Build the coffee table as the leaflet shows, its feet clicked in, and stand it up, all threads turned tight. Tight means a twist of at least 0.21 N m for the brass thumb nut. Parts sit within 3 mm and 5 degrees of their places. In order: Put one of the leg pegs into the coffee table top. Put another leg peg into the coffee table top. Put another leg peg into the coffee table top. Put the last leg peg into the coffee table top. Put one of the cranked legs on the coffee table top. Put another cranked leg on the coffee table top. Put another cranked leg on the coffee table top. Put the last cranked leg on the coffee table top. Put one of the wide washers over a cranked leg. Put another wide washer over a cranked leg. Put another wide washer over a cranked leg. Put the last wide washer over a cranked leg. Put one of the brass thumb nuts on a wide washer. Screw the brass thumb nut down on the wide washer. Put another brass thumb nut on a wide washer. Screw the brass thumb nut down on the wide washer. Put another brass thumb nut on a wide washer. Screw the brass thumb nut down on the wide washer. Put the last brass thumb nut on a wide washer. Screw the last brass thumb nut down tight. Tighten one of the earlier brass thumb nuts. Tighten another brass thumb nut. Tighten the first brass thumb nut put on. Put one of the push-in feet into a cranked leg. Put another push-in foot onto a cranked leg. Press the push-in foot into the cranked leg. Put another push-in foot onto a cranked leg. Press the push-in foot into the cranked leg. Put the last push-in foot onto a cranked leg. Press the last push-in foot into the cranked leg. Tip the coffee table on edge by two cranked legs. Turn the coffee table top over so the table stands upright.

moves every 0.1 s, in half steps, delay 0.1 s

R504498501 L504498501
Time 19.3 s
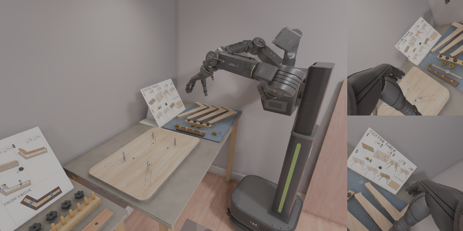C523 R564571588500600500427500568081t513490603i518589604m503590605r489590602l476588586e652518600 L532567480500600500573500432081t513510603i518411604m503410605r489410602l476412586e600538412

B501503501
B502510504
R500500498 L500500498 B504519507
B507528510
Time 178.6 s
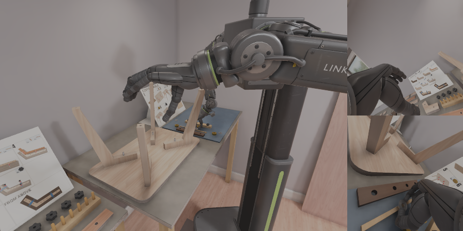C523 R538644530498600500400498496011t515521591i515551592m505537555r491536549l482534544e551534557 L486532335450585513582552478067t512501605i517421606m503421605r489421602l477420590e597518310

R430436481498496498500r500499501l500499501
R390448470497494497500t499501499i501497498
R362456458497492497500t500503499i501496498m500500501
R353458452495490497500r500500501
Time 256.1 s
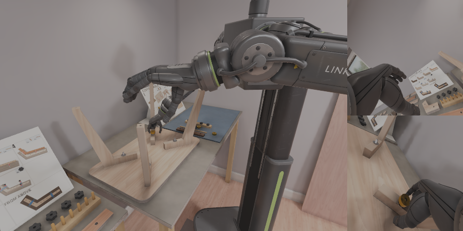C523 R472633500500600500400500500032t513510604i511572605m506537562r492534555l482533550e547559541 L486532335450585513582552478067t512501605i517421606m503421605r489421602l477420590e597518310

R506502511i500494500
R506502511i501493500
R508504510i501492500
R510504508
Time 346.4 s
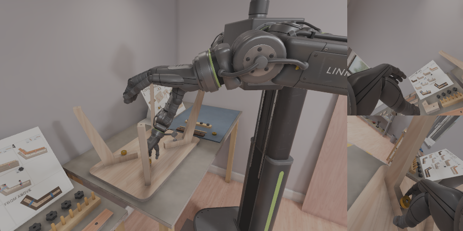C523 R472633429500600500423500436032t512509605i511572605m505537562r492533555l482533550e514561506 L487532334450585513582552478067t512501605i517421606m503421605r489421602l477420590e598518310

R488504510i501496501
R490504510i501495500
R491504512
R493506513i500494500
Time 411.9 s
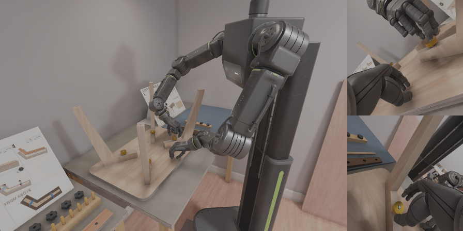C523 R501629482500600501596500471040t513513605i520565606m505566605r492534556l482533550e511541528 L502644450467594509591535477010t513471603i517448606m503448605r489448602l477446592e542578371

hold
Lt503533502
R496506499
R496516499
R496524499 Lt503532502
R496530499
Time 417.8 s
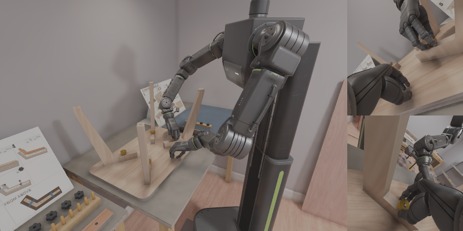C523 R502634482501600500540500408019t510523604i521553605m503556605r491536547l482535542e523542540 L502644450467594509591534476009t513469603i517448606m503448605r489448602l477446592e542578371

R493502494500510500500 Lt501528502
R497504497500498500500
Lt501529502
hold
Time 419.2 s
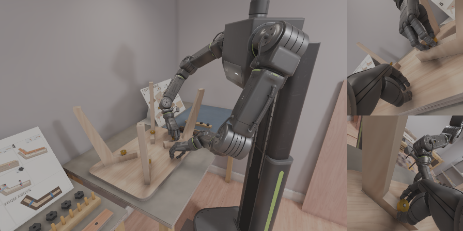C523 R501634482500600500540500408026t510520604i521557605m503560605r491536547l482535542e523542540 L502644450467594509591534477010t513470602i517448606m503448605r489448602l477446592e542578371

Rt502492500i499509500m502507500r500498506l500499503
Rt501497500i499504500m502502500r500499504l501498505 Lt501525504
Rt501501500m501498500 Lt501525504
Ri500499500r500500502l500500503 Lt501524504
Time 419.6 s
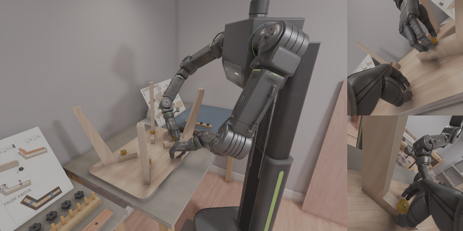C523 R501634482500600500540500408043t512512604i520566605m505567605r491534552l482533547e523542540 L502644450467594509591534477009t513470603i517448606m503448605r489448602l477446592e542578371

Rl500500502 Lt501525503
hold
R497502497500496500500r500500502
R497504497500474500500l501500501 Lt501526503
R495504497500452500500
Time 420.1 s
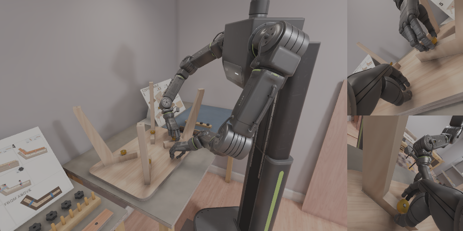C523 R502634482500600500542500409040t513513604i520566605m505565605r491534554l482533549e523542540 L502644450467594509591534477009t513469603i517448606m503448605r489448602l477446592e542578371

R494504499500436500500
R493504496500430500500
R495504497500430500500e471494475
R495504497502430500500
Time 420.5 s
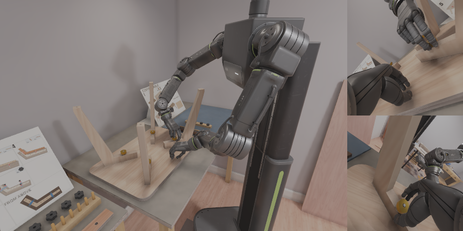C523 R501634482500600500572500430040t513513604i520566605m505565605r491534555l482533550e519544535 L502644450467594509591534477009t513470603i517448606m503448605r489448602l477446592e542578371

R494504499502430500500
R494504499502434498500
R494504499500454498500
Lt501527503
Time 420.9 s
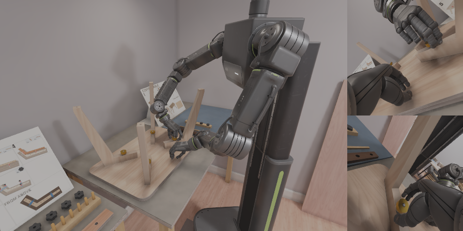C523 R501634482500600500594500467040t513513604i520566605m505565605r491534555l482533550e512545527 L502644450467594509591534477009t513470603i517448606m503448605r489448602l477446592e542578371

hold
Lt500527503
hold
Ri500499500
Rt500505500i500495500m500495500
Ri500495500
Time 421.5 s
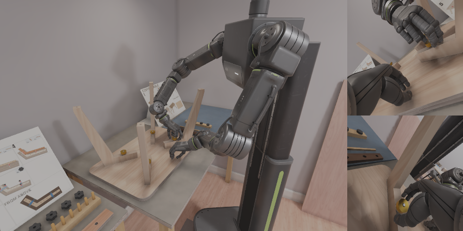C523 R501634482500600500595500470040t513513604i520565605m505565605r491534555l482533550e511545526 L502644450467594509591534477009t513470603i517448606m503448605r489448602l477446592e542578371

Rt500505500i500495500m500495500
Rt500504500i500495500m500495500
Rt500504500i500495500m500495500
Rt500504500i500494500m500495500
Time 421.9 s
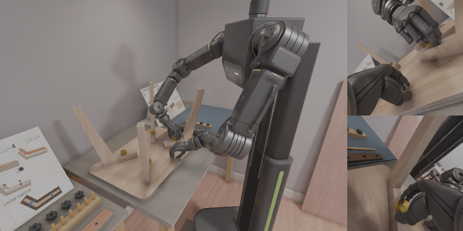C523 R501634482500600500595500470029t513518604i520559605m505559605r491534555l482533550e511545526 L502644450467594509591534477009t513470603i517448606m503448605r489448602l477446592e542578371

R496504499t500504500i500499500m501500500
Rt501510498i499494498m500495498
Rt503527490i498486495m500487494r500500498l500500498 Lt501528503
Rt505540479i497478491m499479490
Rt506542476i497477490m499479489r500500498
Rt506542476i497475490m498477489r500500498l501500498
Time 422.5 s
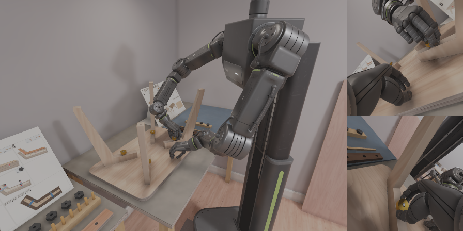C523 R501634481500600500595500470021t513523604i520556605m506556605r491534553l482533548e511545526 L502644450467594509591534477009t513470603i517448606m503448605r489448602l477446592e542578371

Rr500500498
Ri498475489m500478489r500500498l501500498 L499522494
Rt507542475r500500498l500500498
hold
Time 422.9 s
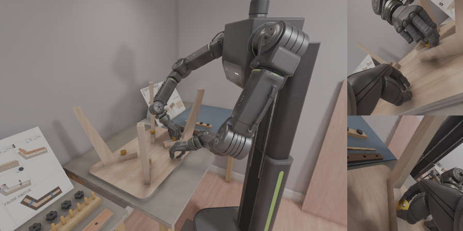C523 R501634482500600500595500470020t511523604i517556605m504555605r491534551l483533546e512545526 L502644450467594509591534477009t513470603i517448606m503448605r489448602l477446592e542578371

Rt508542475r500501498l500500498
R497504497500506500500
R497504497500510500500
R497504497500514500500m501479489r500501498l500501499 Lt500528503
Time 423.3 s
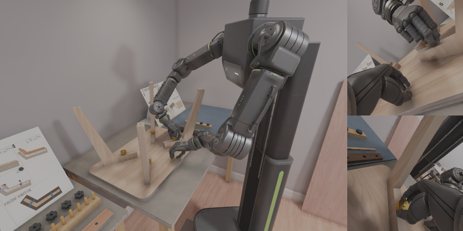C523 R501634482500600500595500468020t511523604i518556605m503555605r491535549l482533544e512545526 L502644450467594509591534477009t513470603i517448606m503448605r489448602l477446592e542578371

R497504497500516500500
R497504497500516500500 Lt500529503
R496504499500518500500
R496504499500518500500
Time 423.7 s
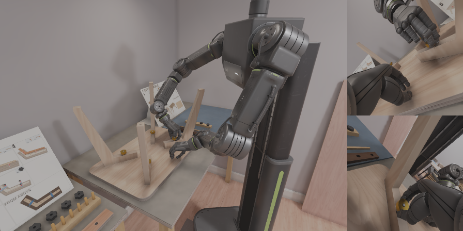C523 R501634482500600500592500460020t510522604i518555605m506555605r492536547l482534543e513545528 L502644450467594509591535477009t512470603i517448606m503448605r489448602l477446592e542578371

R494504499500518500500
R495504497500516500500 Lt501530502
R495504497500516500500
R495504497500518500500
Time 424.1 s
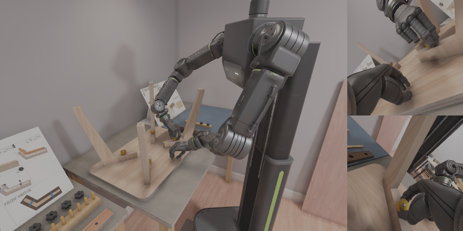C523 R501634482500600500587500451020t508523604i519555605m506555605r492536547l482534543e514545529 L502644450467594509591535477009t512470603i517448606m503448605r489448602l477446592e542578371

R495504497500518500500t513542475i498477490m498477488l500501500 Lt500531501
R495504497500514500500
R495504497500510500500
R495504497500508500500t515542474 Lt500531502
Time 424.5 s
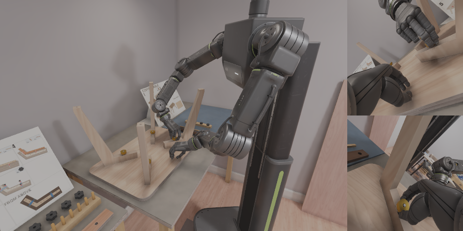C523 R501634482500600500582500443019t506523604i519554605m506556605r492536547l482535543e516545531 L502644450467594509591535477010t512471602i517448606m503448605r489448602l477446592e542578371

hold
R495504495500506500500
R495504495500508500500t517542474 Lt500530503
Lt501529503
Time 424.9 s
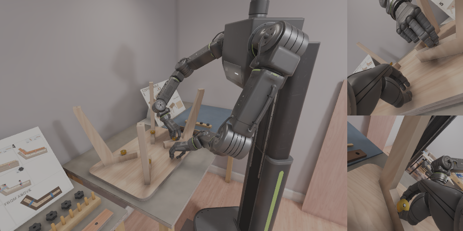C523 R501634482500600500581500441019t506523603i519554605m506556605r492536547l482535543e516545532 L502644450467594509591535477010t513471602i517448606m503448605r489448602l477446592e542578371

R495504497502508500500 Lt501528503
R497502497500500500500t518543473 Lt501527503
hold
Lt501526504
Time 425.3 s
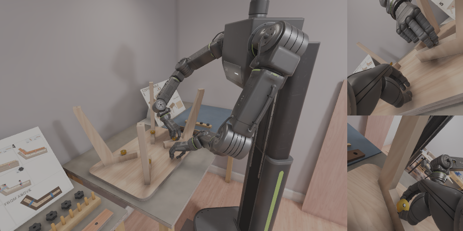C523 R501634482500600500581500441019t507523604i519554605m506555605r492536547l482535543e516545532 L502644450467594509591535477010t513471602i517448606m503448605r489448602l477446592e542578371

Lt501525504
hold
R497504497t517541478i498480492m499480490 Lt501525504
Rt508518495i499492498m499491497
Rt499500500i499500500m499500500 Lt501525503
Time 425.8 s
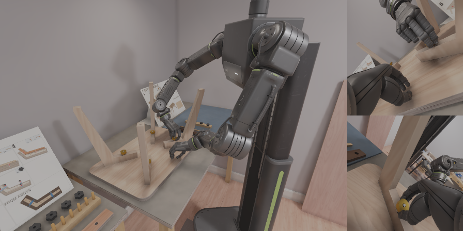C523 R501634481500600500581500441020t508522604i520554605m509556605r492536547l482535543e516545532 L502644450467594509591534477009t513470603i517448606m503448605r489448602l477446592e542578371

Rt499499500i499501500m497501500
Rt500499500i499502500m499502500 Lt501526503
Rt501499500i499502500m499502500 Lt501527503
Rt501497499i499505500m499504500
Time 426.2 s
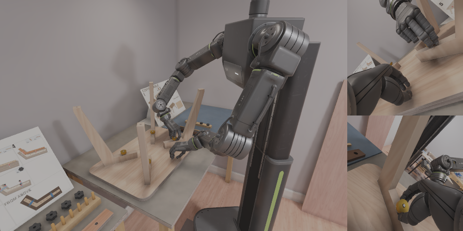C523 R501634482500600500580500440025t506519604i519556605m506558605r492536547l482535543e516545532 L502644450467594509591534477009t513469603i517448606m503448605r489448602l477446592e542578371

Rt504491500i500512500m500509500r500499504l500499503 Lt501528503
Rt505492500i501510500m500507500r500499503
Rt504496501i501505500r500497504l501499505
R496502499i501500500r500498503 Lt500529502
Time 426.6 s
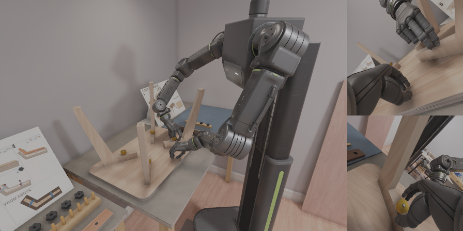C523 R501634482500600500580500440042t510512604i519567605m506565605r492535550l481534546e516545532 L502644450467594509591534477009t513469603i517448606m503448605r489448602l477446592e542578371

R496490499t502501500l501499503
R496472499i500499500r500500502l500499502
R493454492500502500500l500500501
R487444483500504498500r500500501l500500501
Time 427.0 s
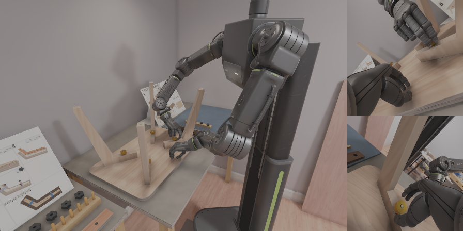C523 R501631482500600500580500440041t513513604i520566605m506566605r492533554l482533549e517544533 L502644450467594509591534477010t513470602i517448606m503448605r489448602l477446592e542578371

R467454452500516498500r500501501
R446472417500528498500e478492481 Lt501527503
R428490388500536500500r500501501e465506456 L499522494
R423498375500540500500e463512443
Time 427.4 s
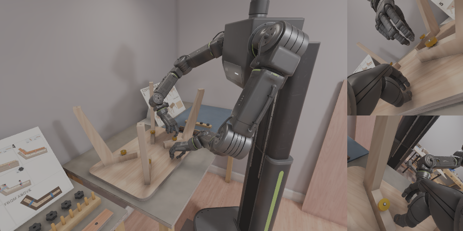C523 R496623473500600500573500432041t513513604i520566605m506566605r492534555l482533550e514541532 L502644450467594509591535477010t513470602i517448606m503448605r489448602l477446592e542578371

R419502372500542500500e465516435 Lt501526504
R419504372500542500500e468514430
R417506372500542500500e471514424 Lt501525504
R419506372500542502500e474512421
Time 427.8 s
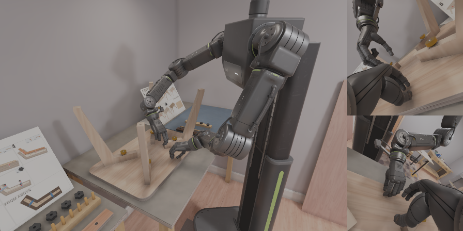C523 R483623451501600500555500416041t513513604i520566605m506566605r492534555l482533550e506544518 L502644450467594509591534477009t513470603i517448606m503448605r489448602l477446592e542578371

R423514381500540502500e480512422 Lt501526503
R431522395500536502500
R450536428500524502500 Lt500527503
R470544461500514502500
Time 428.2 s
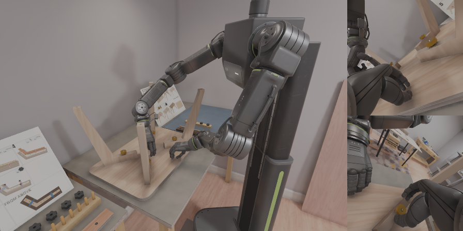C523 R471624432501600500535500406041t513513604i520566605m506566605r492534555l482533550e502547500 L502644450467594509591534477009t513469603i517448606m503448605r489448602l477446592e542578371

R483538484
R491526496
Lt500528503
hold
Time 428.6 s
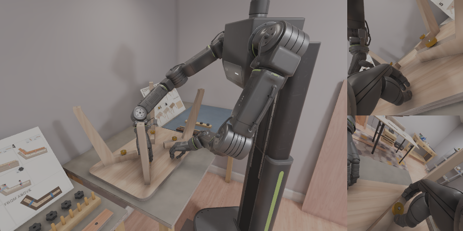C523 R469629429500600500531500405041t513513604i520566605m506566605r492534555l482533550e503551492 L502644450467594509591534477009t513469603i517448606m503448605r489448602l477446592e542578371

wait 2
Lt500529502
hold
R490508498
hold
R493508496
Lt501528503
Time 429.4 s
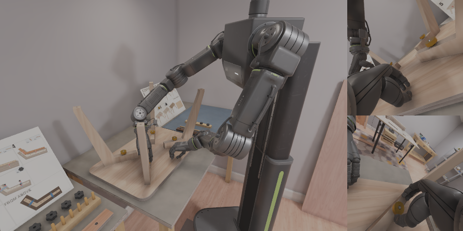C523 R469629429500600500531500405041t513513604i520566605m506566605r492534555l482533550e503551492 L502644450467594509591534477010t513470602i517448606m503448605r489448602l477446592e542578371

Lt501527504
hold
Lt501526504
R492514498500498500500
R490524498
R488532497 Lt501527503
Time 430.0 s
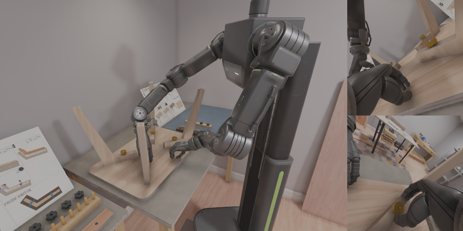C523 R469629429500600500531500405041t513513604i520566605m506566605r492534555l482533550e503551491 L502644450467594509591535477009t513469603i517448606m503448605r489448602l477446592e542578371

R489536496 Lt501528503
R491530496
Lt501529502
hold
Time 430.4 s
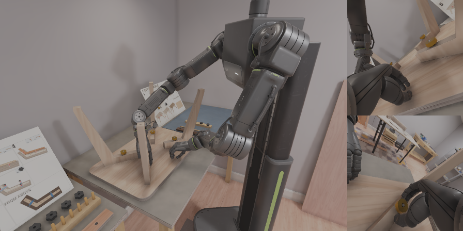C523 R469634429500600500532500405041t513513604i520566605m506566605r492534555l482533550e505554487 L502644450467594509591534477009t513470603i517448606m503448605r489448602l477446592e542578371

hold
Lt501529503
R492506498
hold
Lt501528503
Rt500504500i500495500m500495500
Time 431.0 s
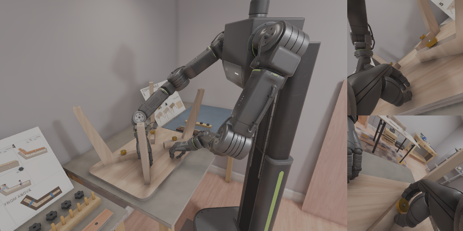C523 R469634429500600500532500405041t513513604i520566605m506566605r492534555l482533550e505554487 L502644450467594509591535477009t513470603i517448606m503448605r489448602l477446592e542578371

Rt500505500
Ri500495500m500495500
Rt500504500i500495500m500495500
Rt500503500i500495500m500495500
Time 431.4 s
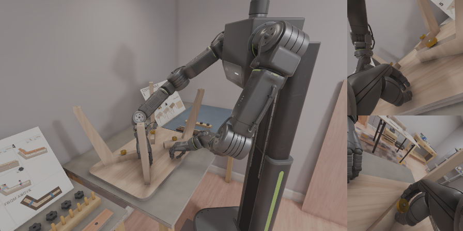C523 R468634429500600500532500405031t513517604i520561605m506561605r492534555l482533550e505554487 L502644450467594509591535477009t513470603i517448606m503448605r489448602l477446592e542578371

Rt500503500i500495500m500494500
Rt500504500i500495500m500494500 Lt501527503
Rt500501500i500499500m500500499
Rt501514497i499493498m499493497r500500499l500500499
Rt503531488i498485494m499485492r500500498l500500498
Rt504537483i497481492m499481491l501500498
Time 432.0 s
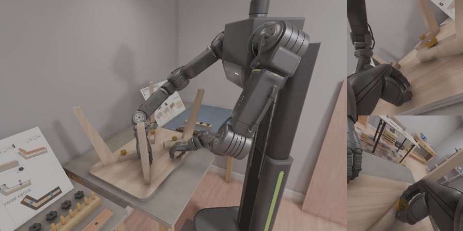C523 R469634429500600500532500405021t514522604i520555605m505556605r492534554l482533549e505554487 L502644450467594509591534477009t513470603i517448606m503448605r489448602l477446592e542578371

Rt503530487i498484494m499484493r500500498l501501498
Rt502531487i498483494m499482493r500500498l501501498
Rr500500498
Rr500500498l500500498
hold
Rt502531486r500500498l500500498 Lt501526503
hold
Rr500500498l500500498
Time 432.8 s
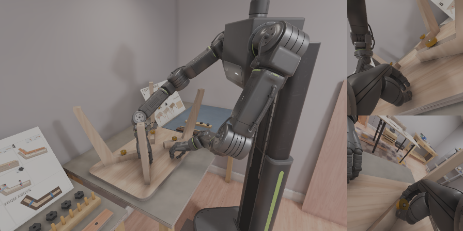C523 R469634429500600500532500405020t514522604i521554605m505555606r492534550l482534545e505554487 L502644450467594509591534477009t513470602i517448606m503448605r489448602l477446592e542578371

R492508498500508498500
R492506498500518498500
R492506498500530500500r500501499l500501499
R493506496500536500500t503533485i496483493m499481491e498488567
R493506496500540500500
